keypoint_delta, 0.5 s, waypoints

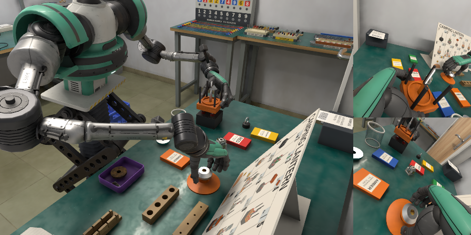R 71 521 572, 0 100 0, 65 0 76, 56, tips 15 11 124, 21 82 125, 4 83 125, -12 83 122, -28 85 109. L 127 477 907, -42 55 -72, -86 1 51, 70, tips 15 -5 125, 23 -91 126, 6 -91 125, -10 -43 56, -22 -42 51. Base. Camera 561, 0 52 86, 100 1 0

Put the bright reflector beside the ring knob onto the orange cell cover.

R500500500510500512489500487t500508500i500491500m500491500r500491500l500490500 L500500500513500493487500508t501475498i499512501m500512498r500501500l501501501 B500500500
